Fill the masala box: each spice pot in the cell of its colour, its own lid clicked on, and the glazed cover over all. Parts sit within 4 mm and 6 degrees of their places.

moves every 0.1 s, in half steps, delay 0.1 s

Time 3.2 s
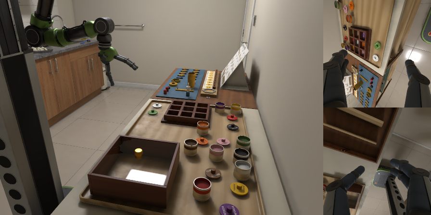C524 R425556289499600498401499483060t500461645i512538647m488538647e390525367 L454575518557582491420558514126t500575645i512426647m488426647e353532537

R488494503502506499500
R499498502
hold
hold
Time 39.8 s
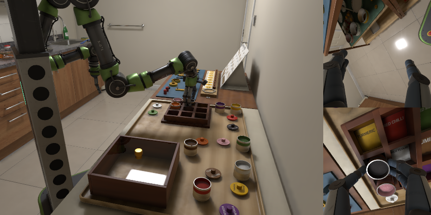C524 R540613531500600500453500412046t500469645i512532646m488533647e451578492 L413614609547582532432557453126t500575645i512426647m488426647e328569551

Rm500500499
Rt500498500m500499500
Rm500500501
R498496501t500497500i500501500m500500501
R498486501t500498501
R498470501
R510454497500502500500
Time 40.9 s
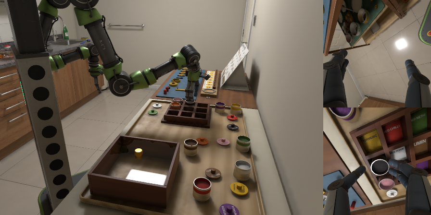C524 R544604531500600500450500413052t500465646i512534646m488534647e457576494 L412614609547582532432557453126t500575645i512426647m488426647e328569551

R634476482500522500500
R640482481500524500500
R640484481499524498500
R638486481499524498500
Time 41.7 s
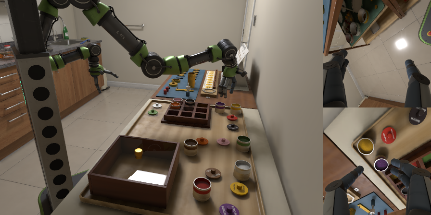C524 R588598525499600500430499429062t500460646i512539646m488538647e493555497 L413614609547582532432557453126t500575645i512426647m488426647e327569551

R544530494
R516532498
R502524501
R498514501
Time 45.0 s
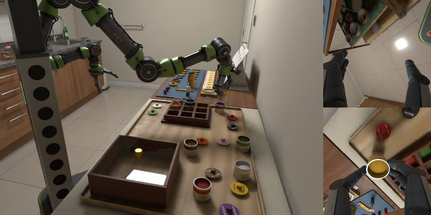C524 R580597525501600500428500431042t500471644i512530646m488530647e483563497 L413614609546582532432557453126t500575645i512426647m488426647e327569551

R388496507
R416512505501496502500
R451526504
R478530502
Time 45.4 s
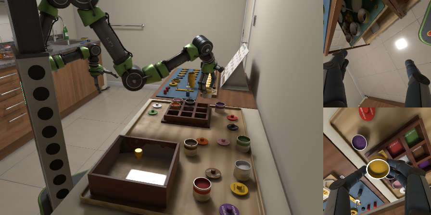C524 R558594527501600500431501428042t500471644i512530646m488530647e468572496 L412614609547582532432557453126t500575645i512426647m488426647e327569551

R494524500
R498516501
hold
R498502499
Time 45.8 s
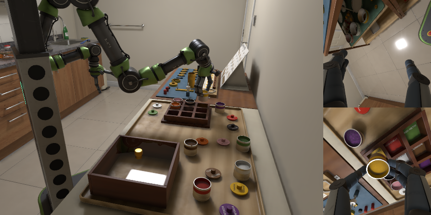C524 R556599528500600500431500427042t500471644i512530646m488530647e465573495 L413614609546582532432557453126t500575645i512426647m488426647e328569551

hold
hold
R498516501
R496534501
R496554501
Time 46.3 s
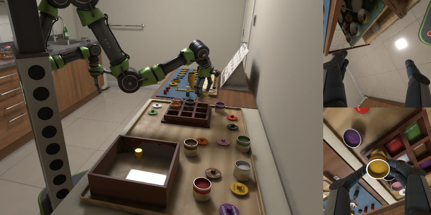C524 R556600527500600500431500427042t500471644i512530646m488530647e465573495 L413614609547582532432557453126t500575645i512426647m488426647e328569551

R496560499
R498556499
R498546499
R498528501
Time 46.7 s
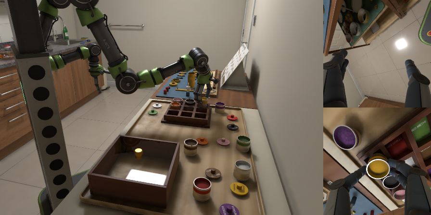C524 R555609528500600500431500427042t500471644i512530646m488530647e462575494 L413614609547582532432557453126t500575645i512426647m488426647e328569551

hold
hold
hold
R498498501
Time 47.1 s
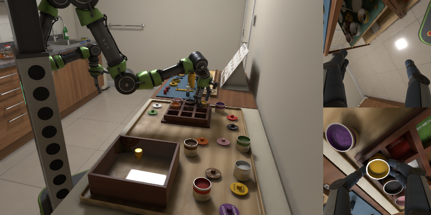C524 R555613528500600500431500427042t500471644i512530646m488530646e461575494 L412614609547582532432557453126t500575645i512426647m488426647e328569551

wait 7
Rt500510497i500492498m500491498
R498500499t500503500i500497500m500497500
Rt500499500i500501500m500501500
Rt500498500i500502500m500502500
Rt500497500i500503500m500503500
Rt500498500
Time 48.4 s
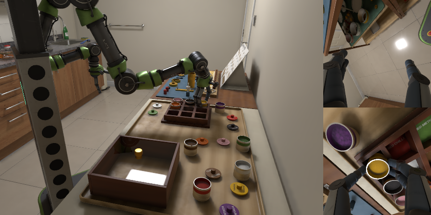C524 R555613528500600500431500427045t500469645i512532646m488531647e461575494 L413614609547582532432557453126t500575645i512426647m488426647e328569551

hold
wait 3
R500492500t500499500m500501500
R498476501t500498500
R504458499
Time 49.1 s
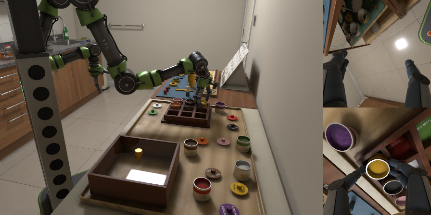C524 R555613528500600500431500427049t500467645i512533646m488533646e461575494 L413614609547582532432557453126t500575645i512426647m488426647e328569551

R521438500t500498501
R548430499t500496501i500503500m500504500
R581438500498498501500
R606454499t500495500i500505500m500505500
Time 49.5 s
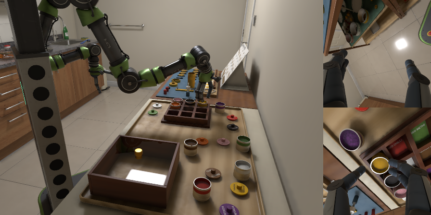C524 R559604528500600500431500427053t500464645i512534646m488534646e466573495 L412614609547582532432557453126t500575645i512426647m488426647e328569551

R606480501t500497500
R589500499
R554520499
R525528499
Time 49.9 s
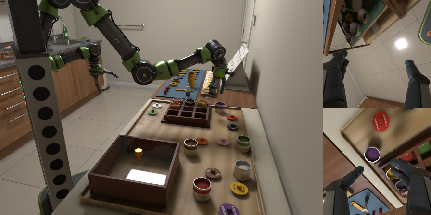C524 R576600528499600499432499427061t500460646i512538646m488538646e482564497 L413614609546582532432557453126t500575645i512426647m488426647e328569551

R506526500
R500518500
hold
hold
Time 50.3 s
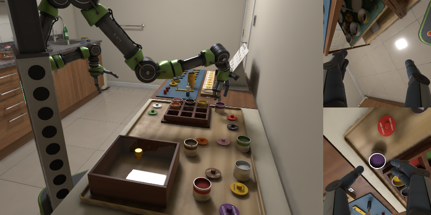C524 R579604528500600500432499427061t500460646i512538646m488539646e484562498 L412614609547582532432557453126t500575645i512426647m488426647e327569551

hold
R496500499
hold
hold
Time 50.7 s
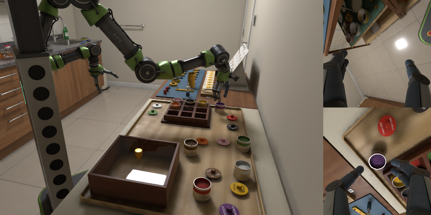C524 R579605528500600499432500427061t500460646i512538646m488539646e484562497 L413614609547582532432557453126t500575645i512426647m488426647e327569551

R498498501
Rt500501500i500499500m500499500
R498506501t500503500i500498500m500498500
R498516501t500507499i500495500m500495500
R498532501t500503500i500498500m500498500
R498542501t500508499i500493500m500493500
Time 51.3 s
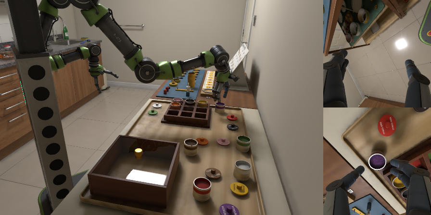C524 R579606528500600499432499427057t500463645i512537646m488537646e483563497 L413614609547582532432557453126t500575645i512426647m488426647e327569551

R498544499t500502500i500499500m500498500
R498538499t500501500m500499500
R498526499t500504500i500495500m500495500
R498516501i500495500
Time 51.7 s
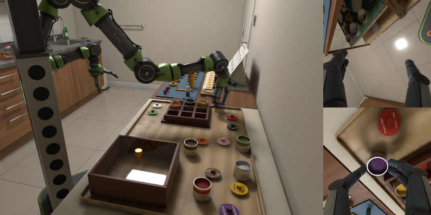C524 R579613528500600499432499427049t500468645i512534646m488533647e483563497 L413614609547582532432557453126t500575645i512426647m488426647e327569551

R498508501t500504500
Rt500501500i500499500m500499500
Rt500507499i500495499m500495499
Rt500513497i500490498m500490498
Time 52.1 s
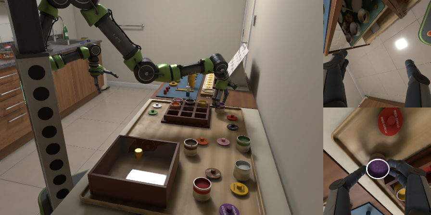C524 R579615528500600499432499427045t500469645i512531646m488531647e483563497 L412614609547582532432557453126t500575645i512426647m488426647e327569551

Rt500516495i500488497m500487497
Ri500488497
R498496499t500516496i500486497m500486497
R498480499t500515496
R496460499502502499500
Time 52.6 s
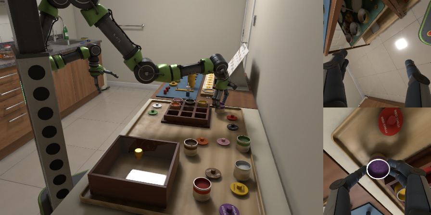C524 R579615528500600499432499427042t500472644i512530646m488530646e483563497 L413614609547582532432557453126t500575645i512426647m488426647e327569551

R484430494
R465412487500504500500
R435410475500508500500
R407424464500512500500
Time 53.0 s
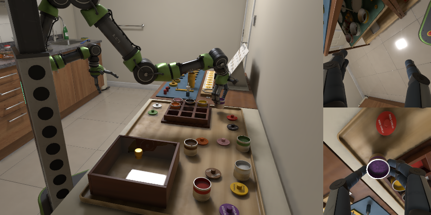C524 R577607527500600500431500427042t500471645i512530646m488530646e481564497 L413614609546582532432557453126t500575645i512426647m488426647e327569551

R383446454500514500500
R371464450500514500500
R364476447499516502500
R364480447499516502500
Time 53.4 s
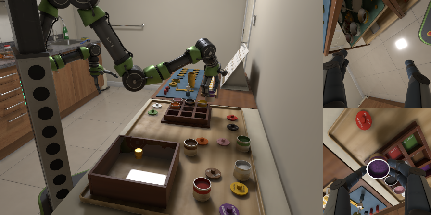C524 R563597521501600500427501432042t500471645i512530646m488530646e468572493 L413614609547582532432557453126t500575645i512426647m488426647e327569551

R364482447499516502500
R364484447501516502500
R364486447501516502500
R369492450501514502500
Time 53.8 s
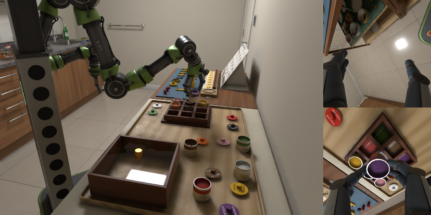C524 R538593512501600500420501440042t500471645i512530646m488530646e449579489 L413614609547582532432557453126t500575645i512426647m488426647e328569551

R387506455498512501500
R411522465498510501500
R444534479
R472538489
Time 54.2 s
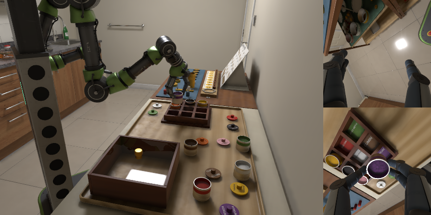C524 R519593504501600500416501446042t500471645i512530646m488530646e430581486 L412614609547582532432557453126t500575645i512426647m488426647e328569551

R491530496
R498520499
R500510500
hold
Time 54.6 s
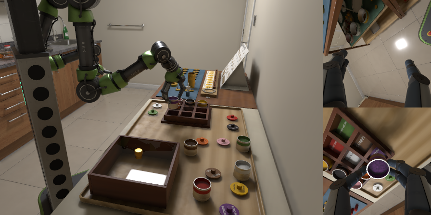C524 R516599503500600500415500447042t500471645i512530646m488530646e424581486 L412614609547582532432557453126t500575645i512426647m488426647e328569551

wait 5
R498500501
hold
hold
hold
R500516500
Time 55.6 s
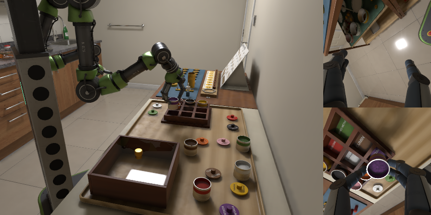C524 R516600503500600500415500447042t500471645i512530646m488530646e423581485 L412614609547582532432557453126t500575645i512426647m488426647e328569551

R500534500
R498554501
R498560501
R498556501
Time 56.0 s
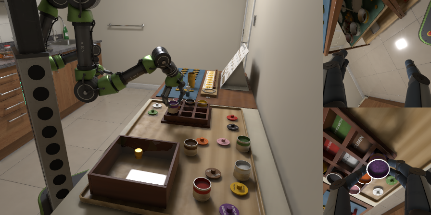C524 R516606503500600500415500447042t500471645i512530646m488530646e422581485 L412614609547582532432557453126t500575645i512426647m488426647e328569551

R498544499
R498526499
hold
R500502500
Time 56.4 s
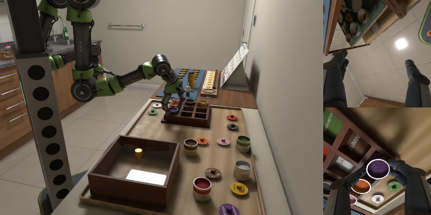C524 R516612503500600500415500447042t500471645i512530646m488530646e418581485 L412614609547582532432557453126t500575645i512426647m488426647e328569551

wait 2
Rt500508499i500493499m500493499
Rt500499500i500499500m500499500
Rt500499500i500502500m500502500
Rt500498500i500503500m500503500
Rt500498500i500503500m500503500
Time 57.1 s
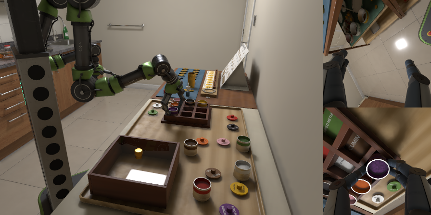C524 R516613503500600500415500447045t500469645i512532646m488531647e418581485 L412614609547582532432557453126t500575645i512426647m488426647e328569551

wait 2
Rt500498500
Rt500498500
R500496500t500498500
R500486500
R500472500
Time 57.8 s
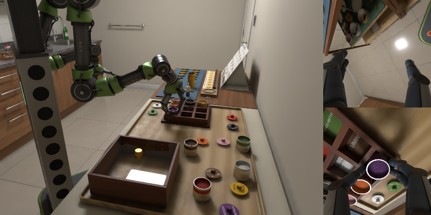C524 R516613503500600500415500447051t500466645i512534646m488533647e418581485 L412614609547582532432557453126t500575645i512426647m488426647e328569551

R499456490
R502448470
R506448440t500496500i500503500m500504500
R511460407
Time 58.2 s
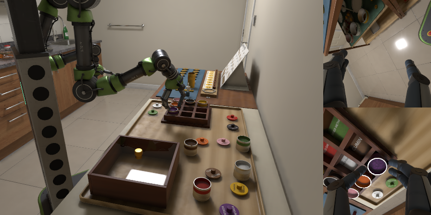C524 R516606501501600500415500447051t500466645i512534646m488533647e420581485 L412614609547582532432557453126t500575645i512426647m488426647e328569551

R515472384t500495500i500505500m500505500
R515482371
R515490365
R517492362
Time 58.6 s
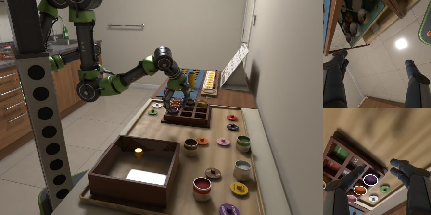C524 R519601482500600500415500447060t500461645i512538646m488538647e425581486 L412614609547582532432557453126t500575645i512426647m488426647e328569551

R517494362
R515494363
R515494363
R515492363
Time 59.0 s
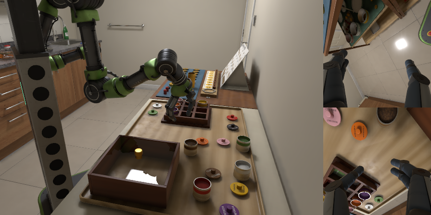C524 R522600459500600500415501447061t500461645i512539646m488539647e434581483 L412614609547582532432557453126t500575645i512426647m488426647e328569551

R515492363
R515492363
R515492365
R515492365
